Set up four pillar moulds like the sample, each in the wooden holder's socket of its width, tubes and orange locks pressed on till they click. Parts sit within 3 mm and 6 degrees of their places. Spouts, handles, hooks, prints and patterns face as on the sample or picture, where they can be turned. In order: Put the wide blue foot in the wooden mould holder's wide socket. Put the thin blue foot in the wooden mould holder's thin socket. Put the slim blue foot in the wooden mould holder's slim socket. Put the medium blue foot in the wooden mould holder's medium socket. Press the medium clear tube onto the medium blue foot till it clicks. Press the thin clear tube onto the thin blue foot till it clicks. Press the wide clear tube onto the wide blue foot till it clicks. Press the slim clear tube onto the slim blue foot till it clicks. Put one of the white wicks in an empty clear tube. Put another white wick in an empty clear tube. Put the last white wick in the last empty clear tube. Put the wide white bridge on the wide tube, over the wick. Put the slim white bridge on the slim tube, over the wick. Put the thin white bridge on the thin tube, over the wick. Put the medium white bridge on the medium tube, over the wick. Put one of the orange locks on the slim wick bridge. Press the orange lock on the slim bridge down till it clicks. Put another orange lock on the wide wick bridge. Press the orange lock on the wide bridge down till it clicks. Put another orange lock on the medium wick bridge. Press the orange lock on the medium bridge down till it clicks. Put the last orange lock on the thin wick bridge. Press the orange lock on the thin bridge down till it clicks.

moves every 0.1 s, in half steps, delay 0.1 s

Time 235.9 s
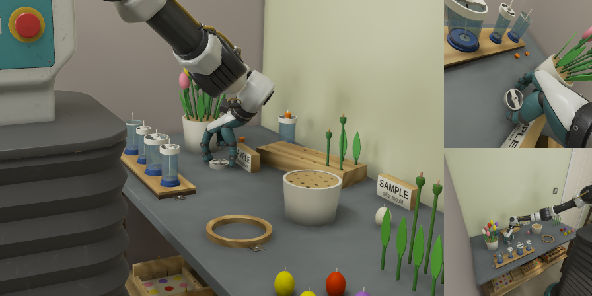C516 R500626647501600500423501564064t515507625i523587625m506587625r490541565l479539559e497551562

hold
hold
hold
Rt500511500i500489500m500488500
hold
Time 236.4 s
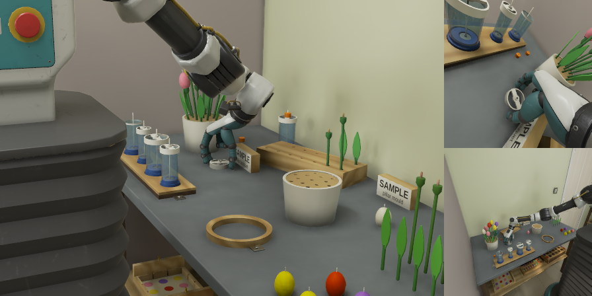C516 R500627647501600500423501564064t515508625i523586626m506586625r490541565l479539559e496551563

Rt500511500i500489500m500488500
Rt500498500i500499500m500499500
Rt500503499i500499499m500498499
Rt501509498i500497499m500497498r500500498l500500498
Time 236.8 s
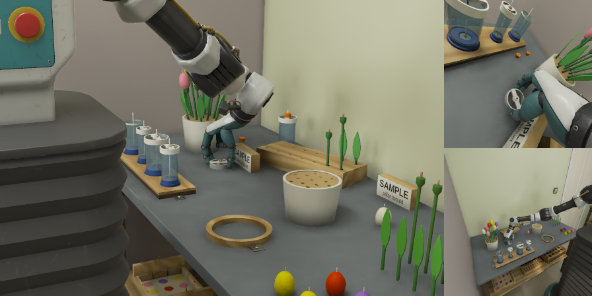C516 R500626647501600500423501564049t515513625i524577626m506577626r490541565l479539559e496551563

Rt501513498i500495499m500495498r500500497
Rm500495499l501500497
Ri499494500m500493499r500500497
Rt500511499r500500497l501501498
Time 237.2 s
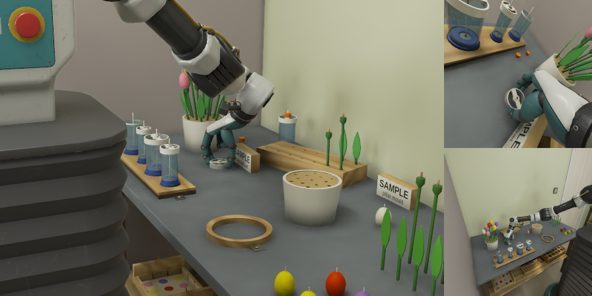C516 R500627647501600500423501564047t515515624i524577625m506577625r490541563l479540557e496551563

Rl500500498
Rm500494499r500500497l500500498
hold
Rt501512499r500501497l500501498
R498482496
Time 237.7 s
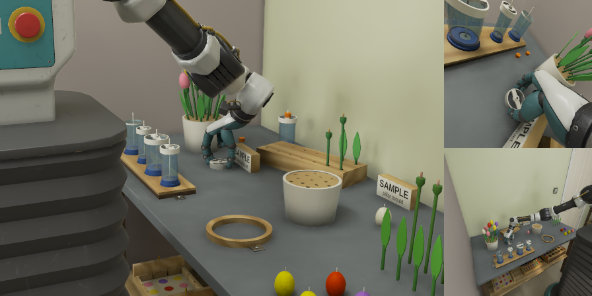C516 R500627647501600500423501564046t515515624i524576626m506577625r490541559l479540554e496551563

R498462498500502500500
R494434498502504500500r500501499l500501498
R486412499502508500500
R480398500500510500500
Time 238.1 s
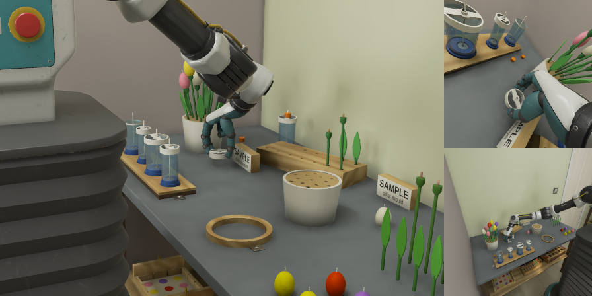C516 R500620648501600500424500565046t515515624i524576626m506577625r490542557l478541552e502550558

R478394502500512502500r500501499
R476394502500512502500
R476394504500512500500
R476394504498514500500
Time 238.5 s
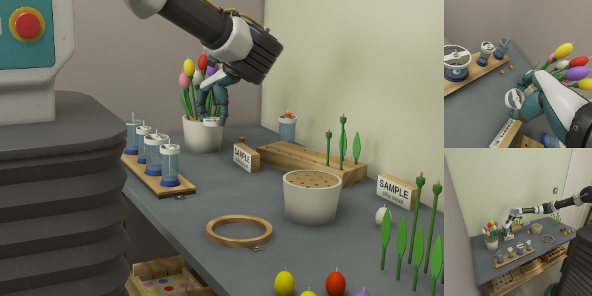C516 R495596648500600501430500572046t515515624i524576626m506577625r490543556l478542551e514542553

R474394504500516500500
R471396506500516500500
R469396506500518502500
R463404507500522502500
